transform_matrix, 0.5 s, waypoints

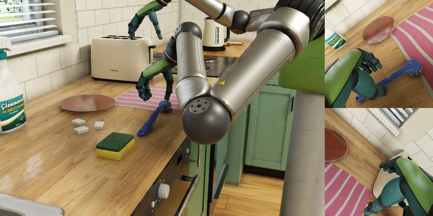R 655 0 224, 0 0 -100, 94 33 0, 96, tips 15 -12 123, 21 106 124, 4 106 125, -13 107 122, -28 104 102. L 426 250 85, 3 -13 -99, -97 -23 0, 44, tips 15 -18 124, 21 -76 125, 4 -76 125, -12 -77 122, -27 -79 109. Camera -150 1097 391, 52 -79 -32, -83 -55 1
right matrix: -0.327 0.945 -0.001 0.655 0.945 0.327 0.000 0.000 0.000 -0.001 -1.000 0.224; gripper: 0.096; thumb: 0.015 -0.012 0.123; index: 0.021 0.106 0.124; middle: 0.004 0.106 0.125; ring: -0.013 0.107 0.122; little: -0.028 0.104 0.102
left matrix: 0.225 -0.974 0.029 0.426 -0.965 -0.227 -0.134 0.250 0.137 0.002 -0.991 0.085; gripper: 0.044; thumb: 0.015 -0.018 0.124; index: 0.021 -0.076 0.125; middle: 0.004 -0.076 0.125; ring: -0.012 -0.077 0.122; little: -0.027 -0.079 0.109

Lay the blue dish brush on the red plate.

left matrix: 0.216 -0.976 0.028 0.428 -0.967 -0.218 -0.134 0.249 0.137 0.002 -0.991 0.059; gripper: 0.035; thumb: 0.015 -0.025 0.124; index: 0.021 -0.072 0.125; middle: 0.004 -0.073 0.125; ring: -0.012 -0.073 0.122; little: -0.027 -0.075 0.109
